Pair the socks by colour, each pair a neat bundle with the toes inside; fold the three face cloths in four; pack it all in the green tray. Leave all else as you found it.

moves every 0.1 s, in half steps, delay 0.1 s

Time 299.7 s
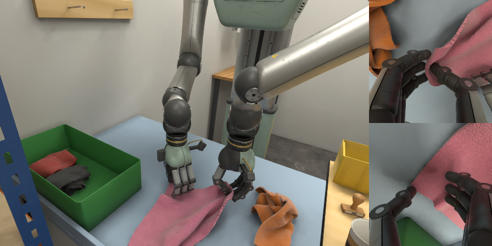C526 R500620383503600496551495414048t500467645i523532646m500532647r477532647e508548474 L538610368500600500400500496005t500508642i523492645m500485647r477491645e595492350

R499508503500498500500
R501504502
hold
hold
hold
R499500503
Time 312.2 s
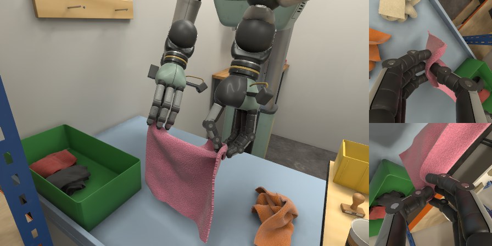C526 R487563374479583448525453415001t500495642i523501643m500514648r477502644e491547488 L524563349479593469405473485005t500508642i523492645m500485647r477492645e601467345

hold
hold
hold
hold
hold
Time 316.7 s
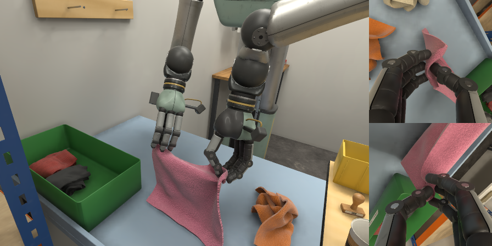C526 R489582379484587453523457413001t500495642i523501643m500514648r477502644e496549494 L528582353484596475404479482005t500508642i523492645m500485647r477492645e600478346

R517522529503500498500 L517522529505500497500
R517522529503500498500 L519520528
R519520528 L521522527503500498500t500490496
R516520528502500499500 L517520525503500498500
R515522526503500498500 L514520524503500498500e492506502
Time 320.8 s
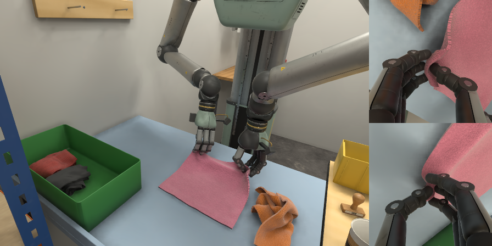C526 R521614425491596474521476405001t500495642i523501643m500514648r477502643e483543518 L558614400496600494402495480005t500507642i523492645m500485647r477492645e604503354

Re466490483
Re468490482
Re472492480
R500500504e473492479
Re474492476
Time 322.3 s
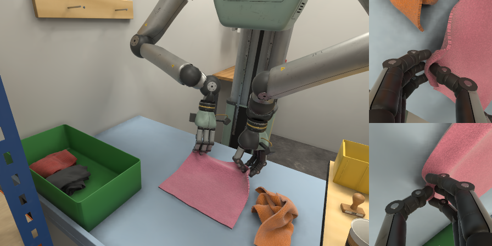C526 R520614425491596473521475405001t500495642i523501643m500514648r477502643e460533490 L558614400496600494402495480005t500507642i523492645m500485647r477492645e604503354

Re483474436
R499500503e485470432
Re488468433
R498496501502504499500e496478454 L500494500500496500500
R496490498503510498500e503498489 L498488497502492499500
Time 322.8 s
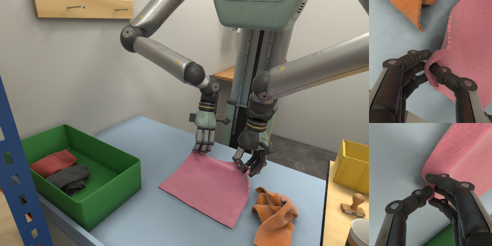C526 R521614425491596473521475405001t500495642i523501643m500514648r477502643e455525473 L558614400496600494402495480005t500507642i523492645m500485647r477492645e604503354

R494484494502514496500e507510508 L495482491502486499500
R493480492503518494500e509514511 L492478491503482498500
R490476487503522494500e511514507 L490476487503478498500i500504498
R491476485503524494500e509504492 L488476484503474498500
R489478481501526495500e507500484 L487478482503474498500
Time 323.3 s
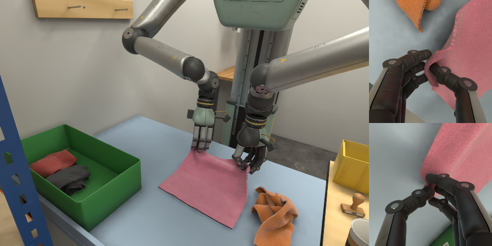C526 R519609422493597477504477403001t500495642i523501643m500514648r477502643e456526473 L556609397498600496407497464004t500507642i523493645m500485647r477492645e604501353

R489480481501526495500r500499500e506500487 L489480481503474498500
R489486481503526494500 L487484482503474498500
R487490482503524494500 L487490482503474498500t500490496
R487492482505524492500r500499500e499492482 L486492480503476498500
R486494480505526492500m500486495e492480470 L486494480502476499500
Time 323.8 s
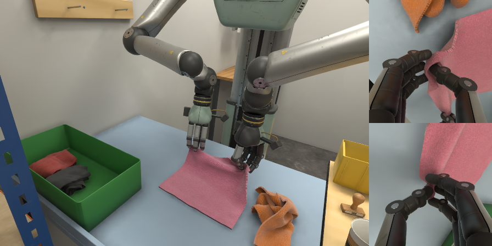C526 R515605417494598481479480404000t500496642i523501643m500514648r477501644e458527470 L552605391500600500418500442004t500507642i523493645m500485647r477492645e604499352

R484496477504526495500e488474468 L483496480500474500500
R483496475504524495500e493482476 L484496477498474501500r500504499
R484496477505524492500t500509496e496490486 L484496477498476501500i500504499
R484496477505524492500 L484496477500476500500m500511496
R484496477505524492500 L483496480500476500500
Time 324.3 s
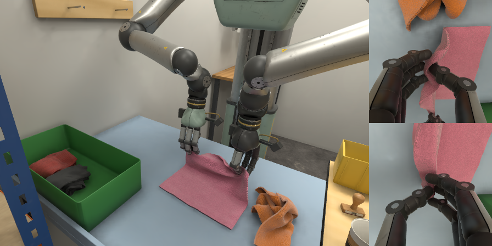C526 R511604411496599486458486410000t500496642i523501643m500514648r477500643e456522464 L548604385500600500432500426004t500506642i523493645m500484647r477493645e604498351

R484496477505524492500i500499500 L483498480500474500500m500512496
R484498477505524492500r500499500 L485500479500474500500i500504498
R485502479505524492500m500485495 L488500479503476501500t500490495
R486504480503524494500 L489504481504476500500
R486506480503524494500 L488508479506476499500
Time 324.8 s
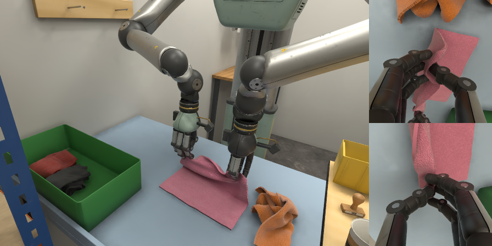C526 R507605404501600492436494423000t500496642i523500643m500514648r477500644e456521462 L543604379500600502453502412004t500506642i523494645m500484647r477494645e603498352

R487510482505524492500t500509495 L486510480507476500500r500504499
R487514482505526492500i500499500 L488512479507474500500
R487516482505526492500 L489516481505474501500
R487516482505524492500 L489516481505476501500
R488516484505524492500 L492518482506476499500
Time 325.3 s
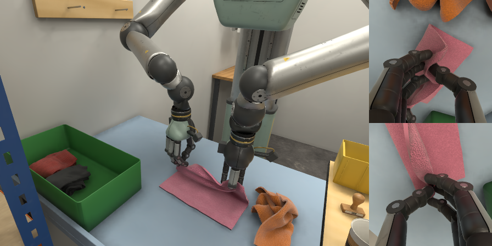C526 R503608398507600495420502440000t500496642i523499643m500514648r477499644e458522461 L540608373499600508475507403004t500506642i523494645m500484647r477494645e603500353

R486518485506524494500 L490518483507474500500
R486520485508522493500 L491518485507476500500
R489520486507520491500 L494518485506478499500
R490520487507520491500 L494520485506480499500i500504499
R490522487508520493500 L494520485506480499500
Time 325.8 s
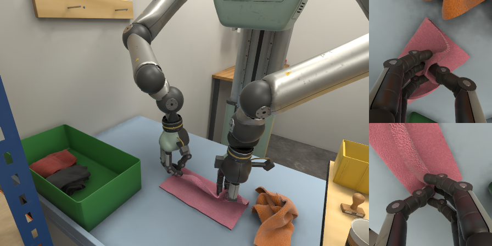C526 R500614394513599500410512459000t500496642i523499643m500513648r477499643e461523459 L537614368498599514497514401004t500506642i523494645m500484647r477494645e602504354

R491522489508518493500 L495522487506482499500r500504498
R489522490506518494500 L496522489506482499500
R491518493506514494500 L497516490504486500500
R495514499504510495500 L499512494503490498500
R497508499502506499500 L501508497502494499500
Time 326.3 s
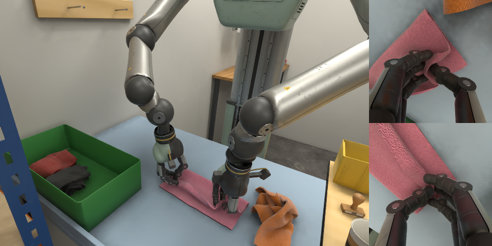C526 R498620391520598504406521474000t500496642i523498643m500513648r477499644e465524455 L535619365496598520512520403003t500506642i523494645m500484647r477493646e599507357

hold
hold
R499498503500500500500r500499500
Rt500505497i500504501m500489495r500503500 Lt500494497i500501499m500510497r500502498
Rt500494501i500513503m500497497r500511502 Lt500505501i500494501m500503498r500496500
Rt500485503i500519504m500504498r500518503 Lt500513503i500488502m500498499r500490501
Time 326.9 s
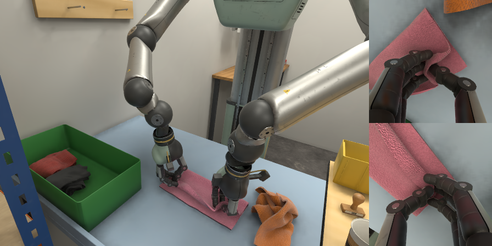C526 R498621391521598504405521476000t500496642i523499643m500513648r477499644e465524454 L535620365496598520514521403003t500506642i523494645m500484647r477492646e599508357

Rt500483503i500519503m500506498r500517503 Lt500515503i500488501m500497499r500490501
Rt500483503i500512502m500507500 Lt500515503i500490501m500496500r500491501
Rt500487501m500504500 Lt500508501i500495500r500496500
Rt500493500i500502500 Lt500503500i500498500
Rt500499500r500501500
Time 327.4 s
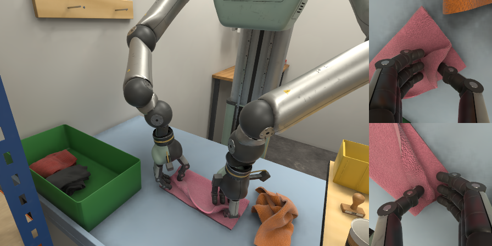C526 R498621391521598504405521476022t500479645i523519647m500519646r477518647e465524454 L535620365496598520514521403022t500521645i523481647m500481647r477481647e599508357

Rt500502500
Ri500499500m500499500r500499500
Rt500506498i500496499m500497499r500496499
Rt500510497i500494499m500495499r500494499
Rt500508498
Rt500498501i500503501m500502501r500503501
Rr500505501
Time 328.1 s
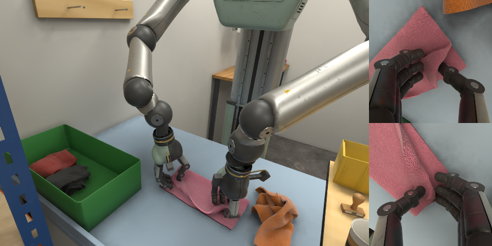C526 R498621391521598504405521476014t500484643i523515646m500515646r477514646e465524454 L535620365496598520514521403022t500521645i523481647m500481647r477481646e599508357

hold
Rt500497501
hold
hold
R498498501499498503500t500502500i500497500m500497500r500497500 L502498499
R496500498498496504500t500503499i500498499m500498499r500498499 L502498496497498499500
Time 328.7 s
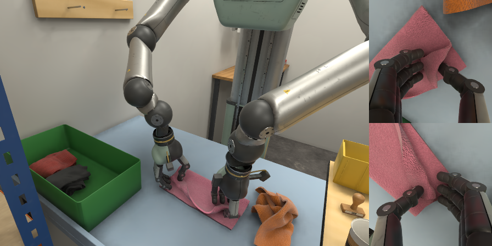C526 R498621391520598504405521476021t500480645i523519647m500518647r477519647e465524454 L535620365496598520514521403022t500521645i523481647m500481647r477481646e599508357

R495500496499492505500t500509497i500495498m500495498r500495498 L504498491495498499500
R492498495498490508500t500515494i500492497m500492497r500492497 L505496488495500499500
R490498492496490509500t500515494r500492498 L505496485495500499500
R490498492496490509500t500511496i500494499 L504498484495500499500
R490498492496488509500t500506498m500496499 L504498484493500500500
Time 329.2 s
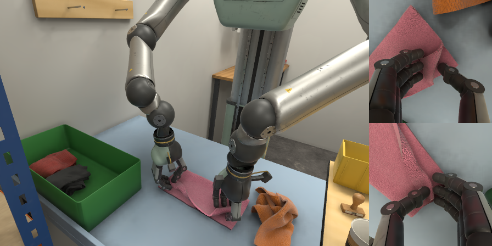C526 R495621389514599503406514468003t500491641i523511644m500512645r477510644e466523452 L536620361497599516514516402022t500521645i523481647m500481647r477481646e599507357

R489498490496488509500t500503499m500496499 L504496484493500500500
R488496488496488509500t500501501i500501501m500497500r500500501 L505494481492498498500e492488495
R488494488495488512500t500499501i500502501m500498500r500501501 L504494479492498498500
R489492490495488512500t500497502i500503502m500498501r500502502 L501492483493500500500
R490490492497488511500 L504492486493502500500
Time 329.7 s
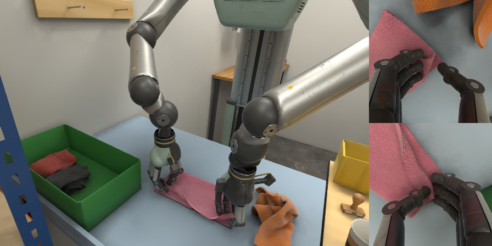C526 R492620385505600501409505458004t500491642i523510645m500513646r477510645e466521450 L537619356498599510515510402022t500521645i523481647m500481647r477481646e599505356

R494486494500488507500t500497502m500499500e499484482 L503488489493504500500
R498482497499490503500 L500484493495508499500
R498476497500490500500 L501476495495510499500
R496470498500492500500t500496501i500502500m500503500r500503500 L500470496495510499500
R499464498500492500500t500496501i500503501r500504500 L502466499495510499500
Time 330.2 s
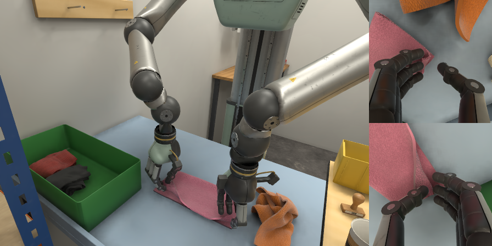C526 R491616383500600500415500448006t500488644i523512646m500512646r477511646e465519447 L537615352499600504509504401022t500521645i523481647m500481647r477481646e600503354

R500470500500494500500t500496501m500503501 L502472499495506499500
Ri500502500 L503484501
Ri500501500
hold
hold
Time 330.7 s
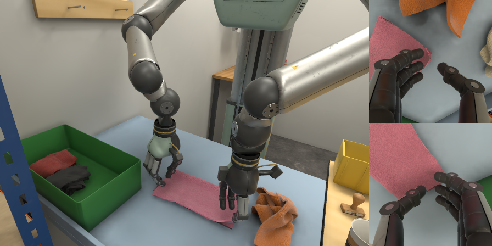C526 R491611382500600500416500445013t500484645i523515647m500515647r477515646e463517447 L538611352500600501506501400022t500521645i523481647m500481647r477481646e601500353

hold
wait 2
R500496504500494500500t500499500 L504494502500502500500t500501500i500499500m500499500r500499500
R501496506500486500500t500496500i500504500m500504500r500504500 L507492500500504500500t500504500i500496500m500496500r500496500
R501496506500480500500t500492500i500508500m500507500r500507500 L512488500500506500500t500508500i500492500m500492500r500492500
R502496508500474500500t500489500i500511500m500510500r500510500 L514484501500508500500t500511500i500490500m500490500r500490500
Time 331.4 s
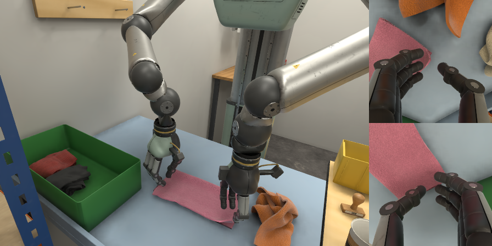C526 R491611383500600500419500441015t500483645i523515647m500515647r477516646e463516447 L538610351500600501504501400024t500522645i523480647m500480647r477480646e601499352

R503494510500470500500t500488500i500512500m500512500r500511500 L518482499498510501500i500491500m500491500r500491500
R504494511500468500500t500489500i500510500m500511500r500510500 L518484499498510501500
R503496510500468500500m500507500 L519484500500510500500
R502496511500468500500 L519482500500510500500i500499500
R502496511500468500500 L519482500500510500500
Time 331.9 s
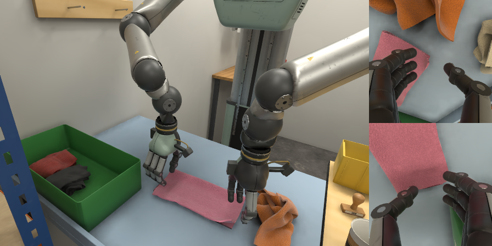C526 R491610385500600500438500421043t500469645i523530647m500530647r477529647e461515447 L543606351500600501495501400045t500532645i523469647m500469647r477469647e606496351

R503498510500468500500 L519484500499510498500
R503498510500468500500 L518486503499510498500
R502496508500468500500 L520486502500510500500
R502496508500468500500 L520484502500510500500
R502498508500468500500 L520486502500510500500
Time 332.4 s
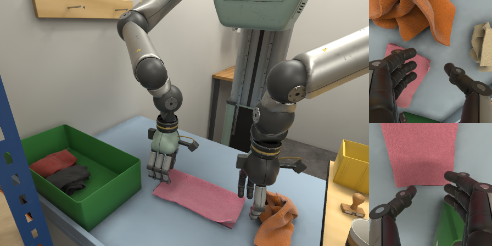C526 R492610387500600500462500408046t500467645i523531647m500531647r477531647e460514448 L547602351500600500487500401046t500532645i523469647m500469647r477469647e612493349

R503498510500468500500 L520488502500510500500
R502498511500468500500e492488495 L520488502500510500500
R501498509499468498500 L520486502500510500500
R502498508499468498500 L521488504500510500500
R502500508497468499500 L523488503500510500500
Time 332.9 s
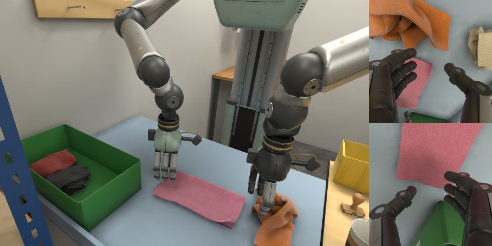C526 R493609388500600500495500400046t500467645i523531647m500531647r477531647e457511447 L553599351500600500476500403046t500532645i523469647m500469647r477469647e617490349

R503500510497468499500 L522488506500512500500
R503500510497468499500 L524488505500510500500
R502502508498466497500 L522490506500510500500
R501502509498468497500 L522490506500510500500
R500502507497468499500 L522490506500510500500
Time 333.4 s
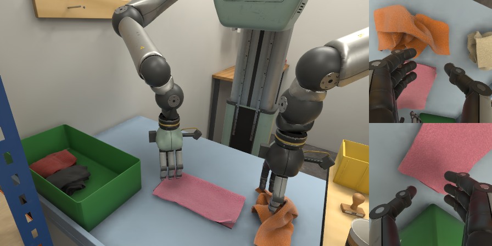C526 R493610390502600498526498403046t500467645i523531647m500531647r477531647e455510449 L559596351500600500467500406046t500532645i523469647m500469647r477469647e624488349

R502502508497468499500 L525490506499510498500
R502502508497468499500 L526490508500510500500
R502502508497468499500 L526490508500510500500
R502504508497468499500 L526492508500510500500
R500506507499468498500e495488496 L526492508500510500500
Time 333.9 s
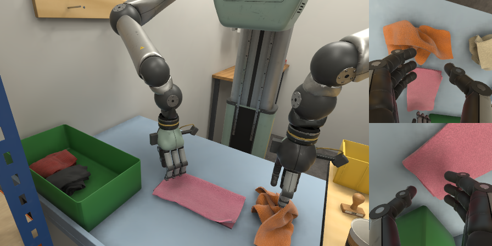C526 R494611391503600496553495416046t500467645i523531647m500531647r477531647e454509450 L566594353500600500458500409046t500532645i523469647m500469647r477469647e630486349

R500506507498468497500 L524492509500510500500
R501504506496468498500 L526492508499510498500
R502504508497468499500 L527492510499510498500
R501504506497470499500 L525492511500510500500
R501506506497472499500 L522494510500508500500
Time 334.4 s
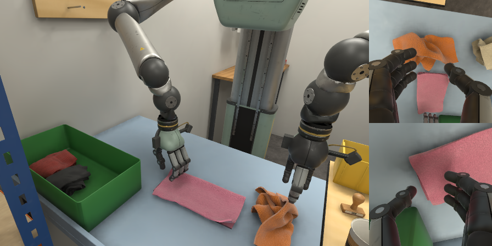C526 R494613392506600496576493436046t500467645i523531647m500531647r477531647e452507450 L573592354500600500450500414046t500532645i523469647m500469647r477469647e637484351

R500504504499478498500 L518496508500506500500
R500502504499484498500 L513496506500506500500
hold
hold
L499498503
